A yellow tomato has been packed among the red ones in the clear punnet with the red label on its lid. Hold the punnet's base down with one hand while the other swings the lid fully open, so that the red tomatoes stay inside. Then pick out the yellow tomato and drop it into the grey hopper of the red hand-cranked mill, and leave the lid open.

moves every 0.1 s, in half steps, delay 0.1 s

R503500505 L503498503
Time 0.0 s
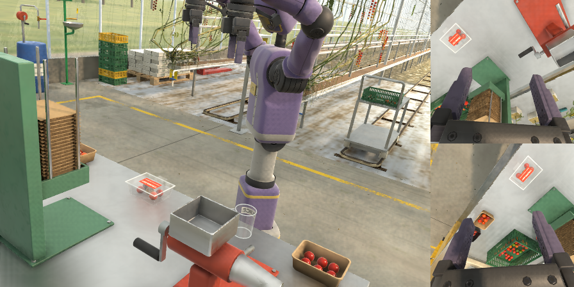C521 R485537562500600500519500402068e518503606 L517536482500600500519500402068e568507497

L508502500498502499500
L523512490497508495500
L548530475495518488500e522514485
L574552462493530480500e538524481
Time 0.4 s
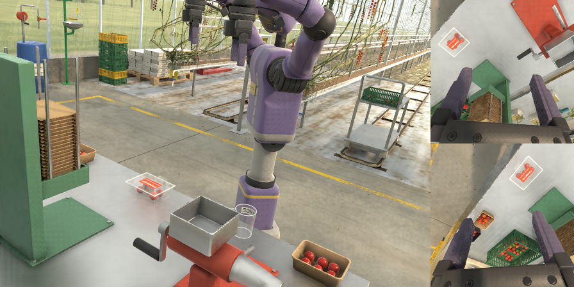C521 R485537562500600500519500402068e518503606 L520539480503600498514498401068e570508496

L591574460495544472500e548540473
L594590467500560469500e547552469
L579598482502574468500e542560467
L560598499506584469500e531566469
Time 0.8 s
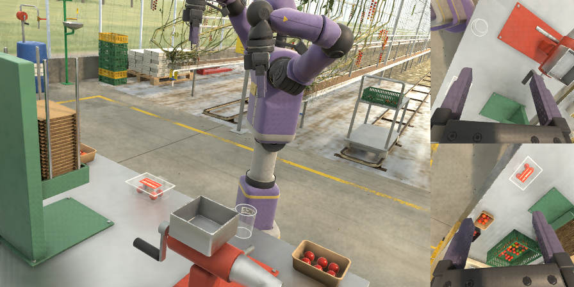C521 R485537562500600500519500402068e518503606 L540559471523597490467498405068e584520488

L538588512508586471500e518564472
L518570517506578477500e509558475
L506548518504562485500e499546481
L500528515502538492500e497528489
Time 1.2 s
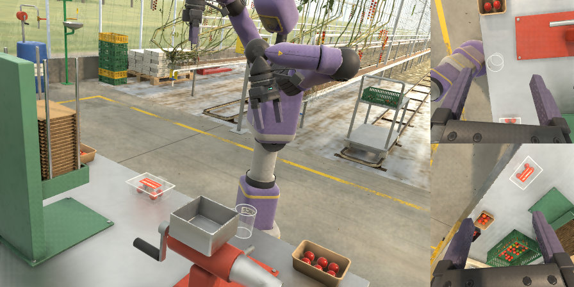C521 R485537562500600500519500402068e518503607 L545574473531593480425511435068e587530484

L502510509501516498500e497512495
L503500503500504500500
hold
hold
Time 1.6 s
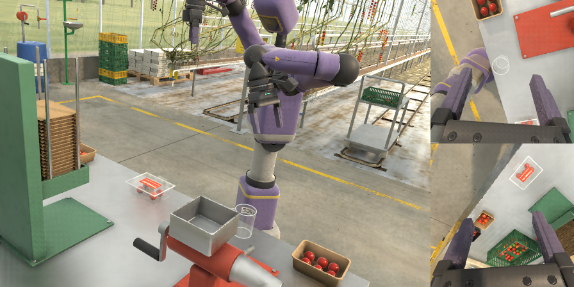C521 R485537562500600500519500402068e518503606 L545577474530592476417513445068e587533483

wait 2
L503498505
L504498507
L505498505
hold
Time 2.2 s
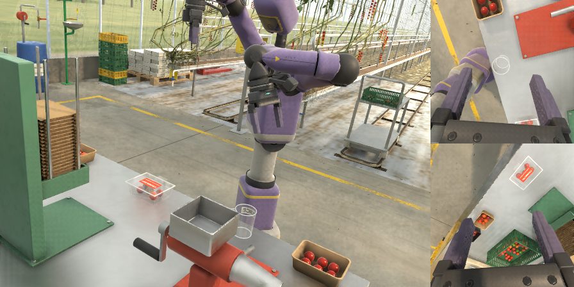C521 R485537562500600500519500402068e518503606 L545577474530592477418513445068e587533483

L503498503
hold
R503500503
R503508503e484520500 L503508503e494508498
R503520503e472540505 L503520503e494516498
R501532504e472554505 L501530504e494526500
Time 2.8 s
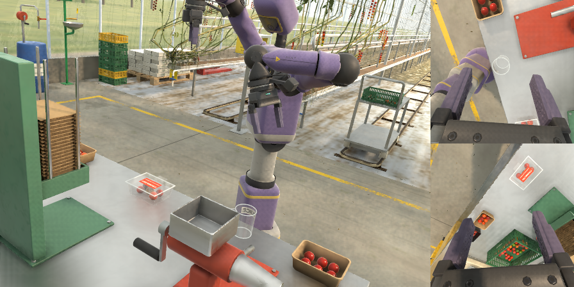C521 R485537562500600500519500402068e517504607 L545578474530592477418513445068e587534484

R501544504e474560506 L501540504e494532500
R503552505e471562507 L501550502e496534501
R505546503e479558503 L503546503e496534501
R503538503e485554496 L503538503e496536501
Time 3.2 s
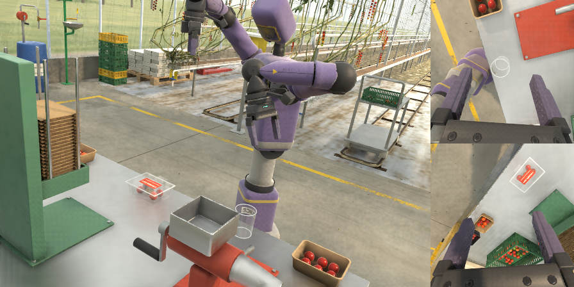C521 R485547562500600500519500402068e510517610 L545587474530592477418513445068e587540484

R503538503e487552495 L503536503e494538498
R503536503e487550495 L503536503e494538498
R503536505e487550495 L503536503e494536498
R503540505e486550496 L501536502e494534500
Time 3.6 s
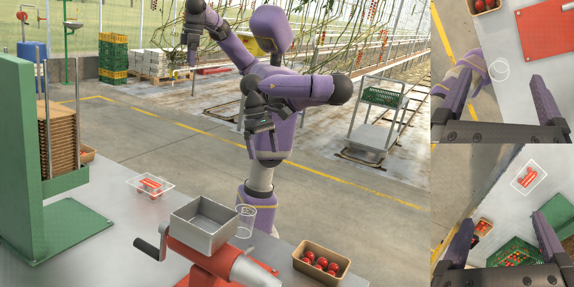C521 R485556562500600500519500402068e507528610 L545596474530592477418513445068e587547485

R503538505e489548493 L501534502e494534500
R503536503e489550493 L503536503e494536500
R503536503e489550493 L503536503e494536500
R503538503e487552495 L503538503e494536500
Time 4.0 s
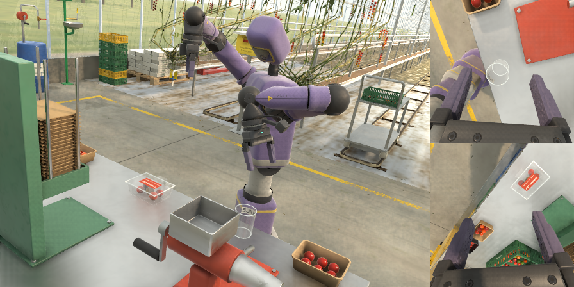C521 R485565562500600500519500402068e505539610 L545605474530592477418513445068e587555485

R503536505e487550493 L503536503e494536500
R503536505e489550493 L503534503e494536500
R503532503e492548490 L503528503e496534501
R503520503e497536487 L503518503e495526503
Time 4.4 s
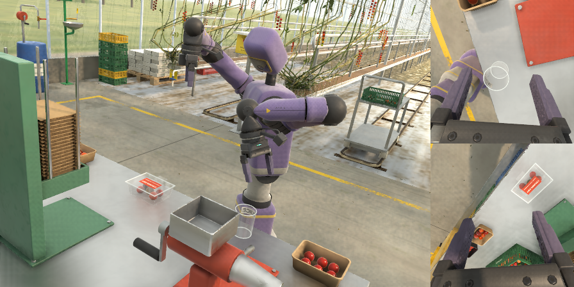C521 R485574562500600500519500402068e502552610 L545614474530592477418513445068e587564487

hold
hold
hold
hold
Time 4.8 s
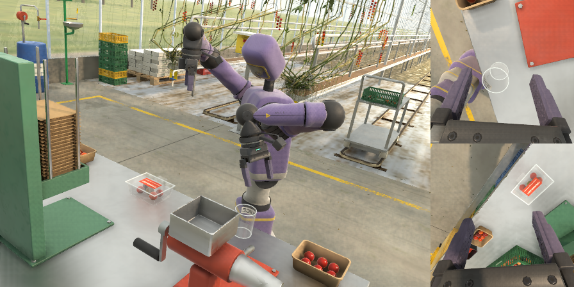C521 R485575562500600500519500402068e502554609 L545615474530592477418513445068e587565487

hold
R495520503492512500495 L490526514499510502500
R489540501484524500488e486512536 L478552527500522506500
R485548502478532498500e486516544 L466558535501528511500
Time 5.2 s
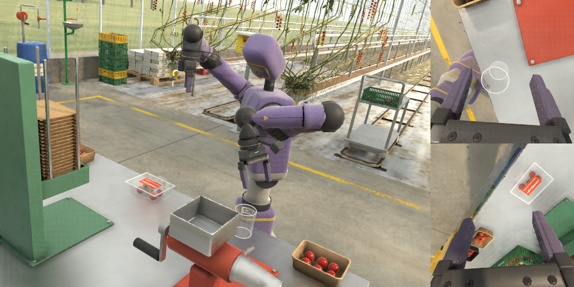C521 R484579562500600496512496401062e501555611 L544620476528593475415512450068e586566486

R484550500474536497491 L460556535499532510500
R482554499472538495500 L444550533497534512500
R480556499471540492491 L426544530497538512500
R478558498468542488500 L413540539496540514500
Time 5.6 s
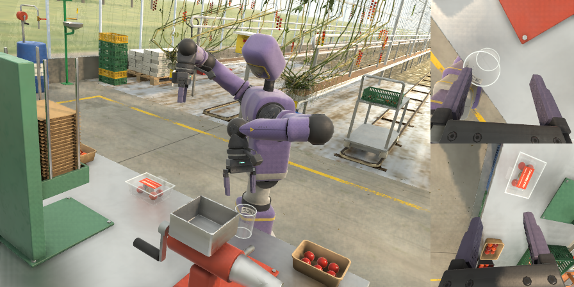C521 R480591561499597477484477404041e498560622 L532632483513594469404504473068e580574481

R476560498467544485490 L408536552495542513500e408658486
R475562500467546483500 L405530572492542514500e394648511
R475564500466544479495 L404520591488546515500e381594529
R475564502463542476500 L413514603484548514500e379536535
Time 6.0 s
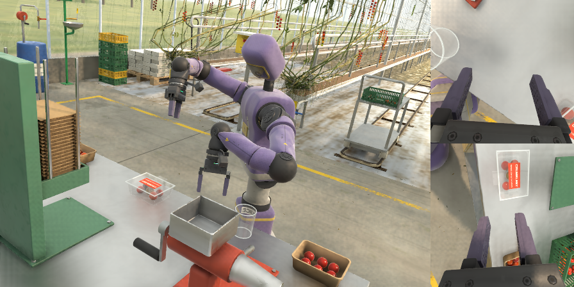C521 R474604560498589454450459424024e495571633 L511640496493593464400494504068e560603478

R473566499463542474500 L424510608481546516500e382504539
R475568500464540470500 L443508605479546515500e393490546
R476570498465538468500 L458508598478546515500e403484555
R476572498465536466500 L471508586476542514500e417482555
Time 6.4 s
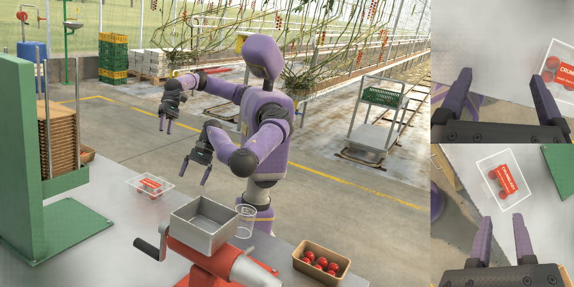C521 R467622560498571429418458461024e495587643 L495643522466583457411487545068e530607490

R475574500465532466500 L481512572474540512500e430478556
R477574500467528467500 L488514555474538512500e446480550
R478576498470524465500 L493516542474534512500e457484545
R480574497471520468500 L490524530474532512500e463484546
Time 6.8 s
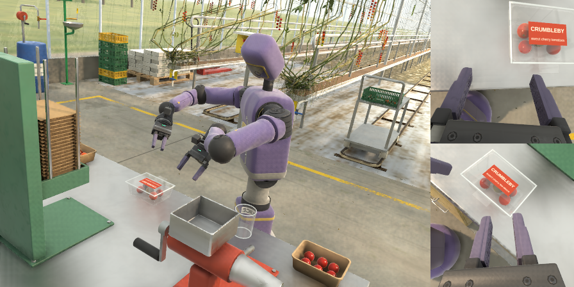C521 R462637560497554416404474487024e497600644 L491645534447572454427490568068e519604500

R482570497475518471500 L483532525476528512500e470492544
R484566498477514471500 L478538521479524511500
R488558499479512476500 L479538517481520508500
R494534498489508487500 L487522509489510503500
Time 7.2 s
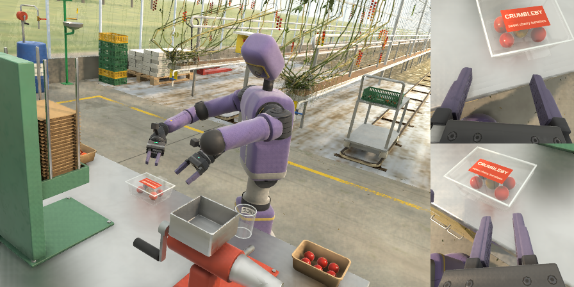C521 R457653560497537407400496502024e500616639 L487653540432558455443498582068e512603510

L499506502
L504500499500502500500
hold
hold
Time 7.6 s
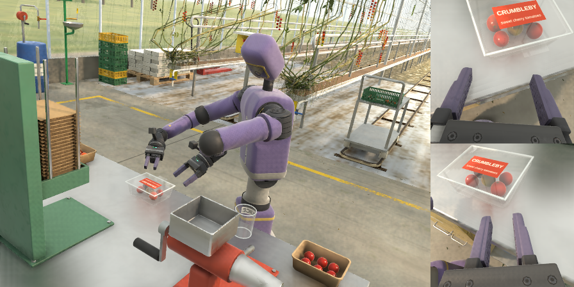C521 R456655559496535406400500504024e501620636 L486655541430556455446500584068e511605513

hold
hold
R506496500 L502500499
L503500497
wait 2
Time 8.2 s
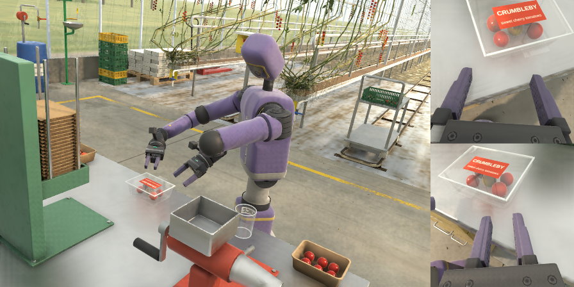C521 R457655559496535406400500504024e501620637 L486655540430556455446500584068e511605512

hold
R500514492 L491514494496498507500
R496528482 L483530487493496513500
R498524475 L477528484490496514500
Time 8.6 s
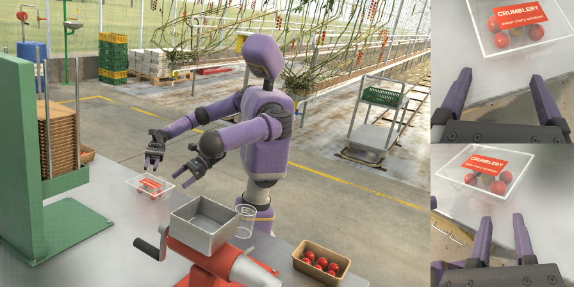C521 R456658558496535406400500504024e501622633 L483659539428551452445500583068e512607514

R504516470500500500500 L474516483490494516500
R508508469 L473506485490494516500
R510500470 L474502489490496514500
R515496475 L478498498494498509500
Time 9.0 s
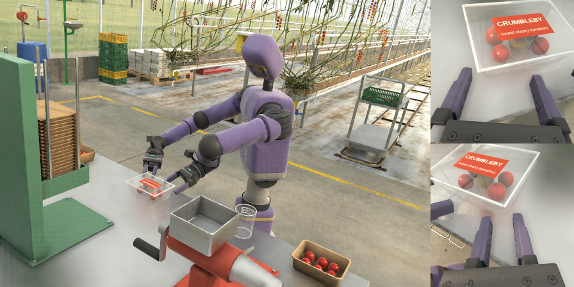C521 R456661552496534406400500504024e500624628 L478661536426540446441500581068e511610516

R519498482 L482498506
R520500489 L485500509
R522502485 L486502513
R522504485 L489504512
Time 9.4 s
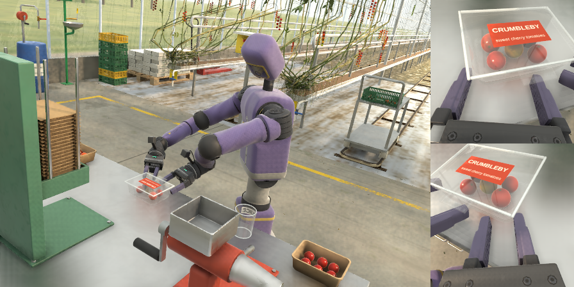C521 R458661549494535406400499507026e501624628 L474661536426536443439501579068e511611519

hold
L491504510
hold
hold
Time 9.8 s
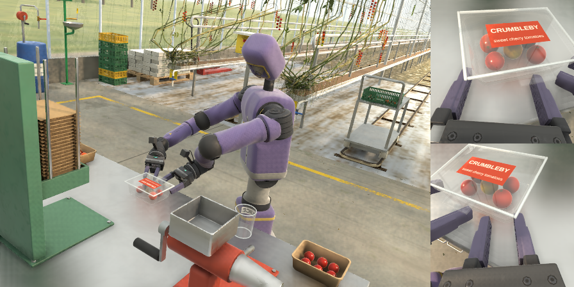C521 R458661549493534406400499507026e501625628 L474661536427536442439502579068e511611519

L493502511508508502500
R518504488 L493502511514508504500
R518506488 L491500510521508506500
L491496510529506510500
R518508488 L491496510534506513500
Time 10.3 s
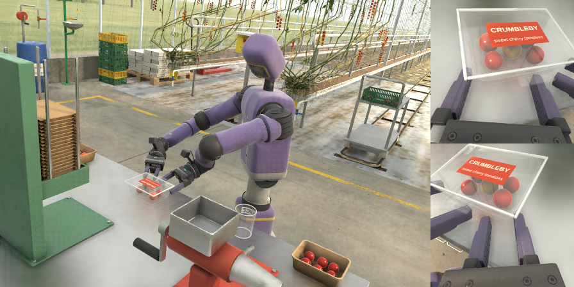C521 R458661549493534406400499507026e501625628 L474661536426538445439495579068e511610517

L492494508535506515500
R517506490 L495496505534506513500
R515506491 L497496503530506512500
L497496505521506508500
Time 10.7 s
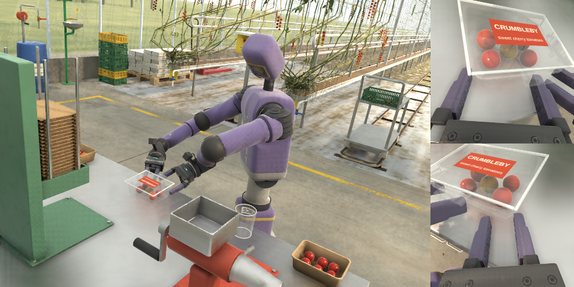C521 R458662549493534406400499507026e501625627 L474660537422542454441473576068e513610512

hold
hold
R515504491 L499496504518504509500
R514504493 L500492500531504514500
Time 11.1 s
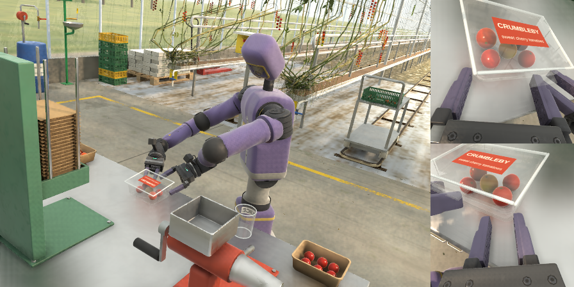C521 R458662549494534406400499506025e501625627 L474660536420544458442465574068e515609508

R512502495 L503490497535504515500e517490467
R509502496 L503488495535504515500
R507500498 L504488493535502515500
R504498499 L508488494533500515500
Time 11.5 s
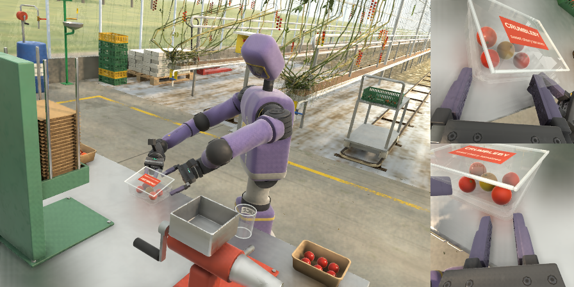C521 R458663549495534406400500505025e501625626 L475658535416545469447446565068e518608503

R498496506 L514490493520502509500
R492490514498500499500 L517494490506502502500e520500480
R492466514484498500500 L515496491489498493500e510506492
R500446508471492501500 L509494496479492484500
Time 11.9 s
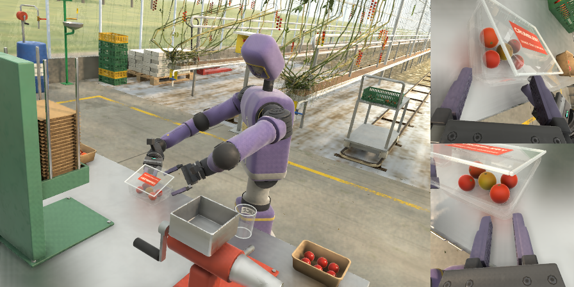C521 R456662550496534406400500504024e501625626 L477656533414544476451434557068e523608497

R504456491465488501500 L504492501474490481500
R505476472467488502500 L502492501474490481500
R507492467479494501500 L502492501475490479500
R510500471 L501490502476492479500e471486534
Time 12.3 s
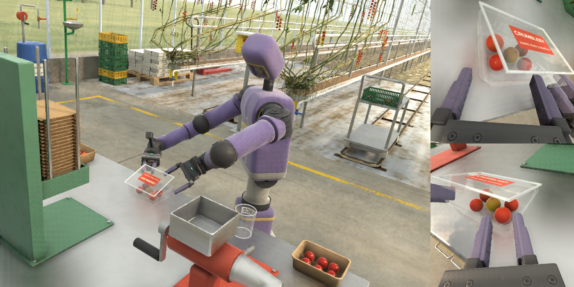C521 R456654548503510401400500497024e501626618 L478655532422549462439452563068e520608500

R508506486 L498490506476492479500e471482534
R506508500500500500500 L498490508478492480500
L498494506488494489500
R506502502 L501498502497498497500
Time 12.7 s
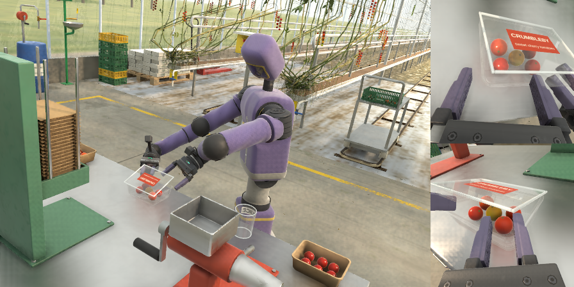C521 R456655544504507400400500496024e501626610 L477653533433553448429475566068e514605508

hold
hold
R508502502 L476474496501494496462
L453448492503490490500
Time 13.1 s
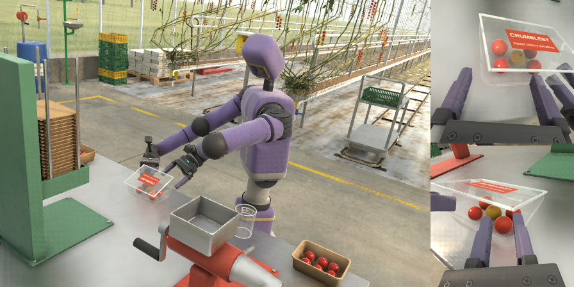C521 R456655544504506400400500496024e501625608 L477653533434553447428477566068e514605508

R507504504 L440440486503488488500
L432440476501488490500
L429450465501488490500
L430462453503490490500
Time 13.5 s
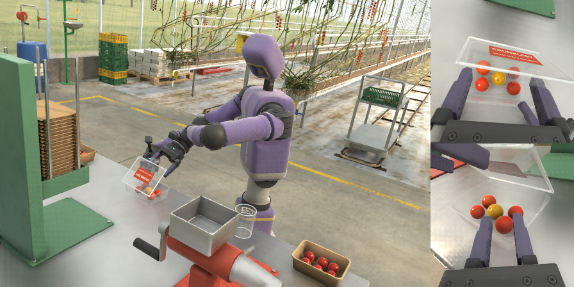C521 R456656544504506400400500496024e501625608 L464641530444559442421483559061e512596509

L434480445503490490500
L440498443501488490500
L452516446501488490500
L463530453501490490500
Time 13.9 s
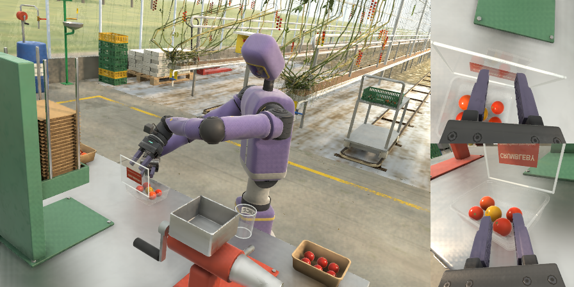C521 R456656544504506400400500496024e501625608 L449637519455564438415489551030e510593511

L476534465501490490500
L486530476501488490500
L492522483501488490500
L498516491501490490500
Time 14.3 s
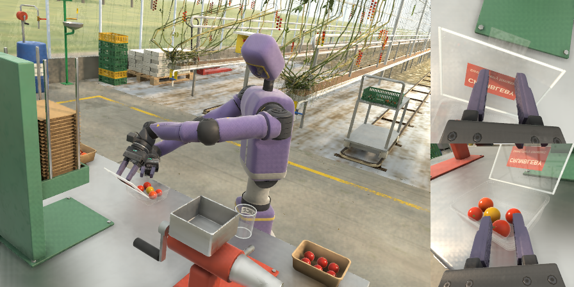C521 R456656543504506400400500496024e501625608 L441644510468569435409497542030e507599521

L503508497502494494500
hold
R508502502
hold
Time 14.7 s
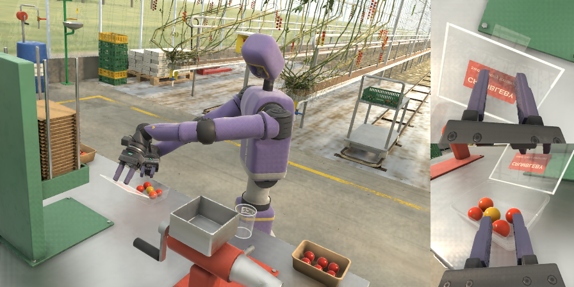C521 R456656544504506400400500496024e501625608 L440646509473571435408500538030e506600525

hold
hold
L508496500
L510496501
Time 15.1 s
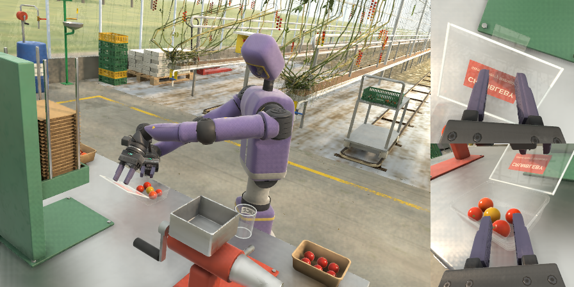C521 R456656543504506400400500496024e501625608 L441646509473571435408500538030e506600525

hold
hold
hold
L506498491500502500500
L508500486500504500500
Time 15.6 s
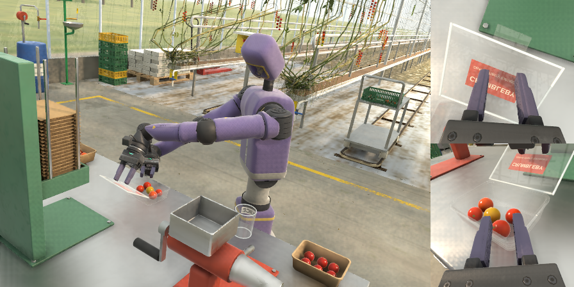C521 R456656543504506400400500496024e501625608 L441646509473571435408500539030e507599523

L511500482500504500500
L510498484500504500500
L507498489
hold
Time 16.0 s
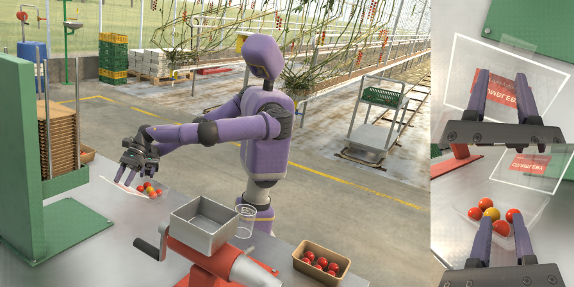C521 R456656543504506400400500496024e501625608 L442646506471570435409500541030e508599518

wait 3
L504500501
hold
hold
R506498508 L512480509513492507500
